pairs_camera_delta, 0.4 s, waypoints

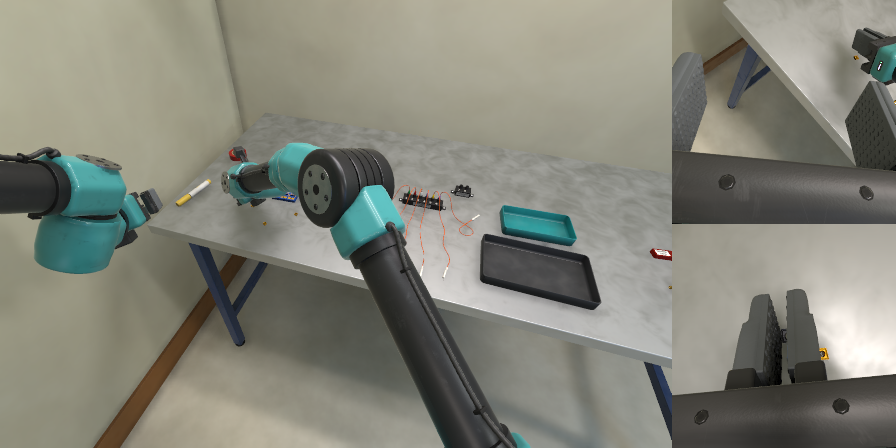R -280 -91 958, -61 8 79, 64 -53 55, 8. L -395 -28 620, -25 -25 93, 91 -39 14, 94. Camera 655, 0 -72 -69

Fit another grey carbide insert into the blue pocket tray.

R: position x=+94 y=-31 z=+2 rotation rx=+10.0 ry=+11.9 rz=+20.8 grip=-2 | L: position x=+0 y=+0 z=+0
